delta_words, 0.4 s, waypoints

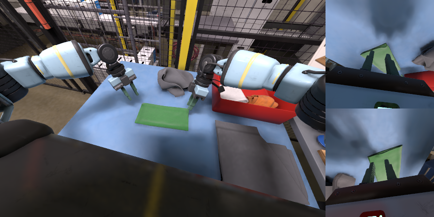R 137 437 330, -26 93 -27, -9 -30 -95, 28. L -152 413 376, 31 93 -21, 74 -10 66, 32. Base. Head 14 54. Camera 500, 0 81 58, 100 0 0

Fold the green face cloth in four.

R right 31 up 22 near 27 tipaway 9 ccw 17 open 4 L left 7 near 10 tipaway 7 cw 14 tipright 1 B500500500
